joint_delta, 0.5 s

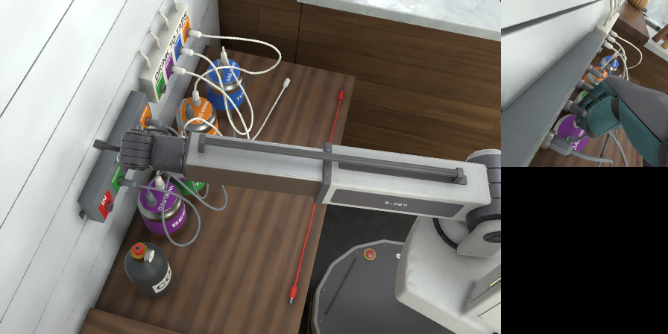R joints -26 95 249 -29 -89 103, 779 263 1062, 16 22 -96, 28 -94 -17, 10, tips 15 35 121, 23 62 123, 7 57 122, -8 30 72, -16 31 63. Torso joints 709. Base. Camera 226 662 2155, 26 -42 -87, -85 -52 0

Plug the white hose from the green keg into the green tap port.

R500501500499500499518t500491500i500507501m499512501r499502506l499502507 B500500500
